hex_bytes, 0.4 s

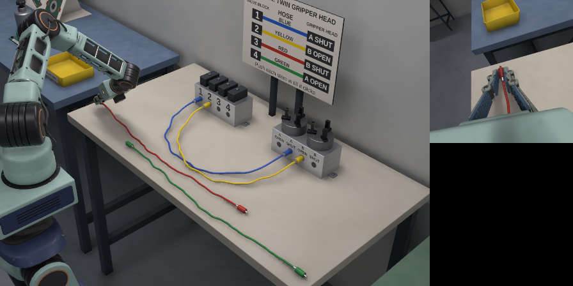R -420 1107 1871, -49 66 57, 76 0 65, 14. Base. Camera 1156, 0 57 82, 100 0 0

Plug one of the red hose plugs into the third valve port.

79098F5225AA76AA0FFFF800800800
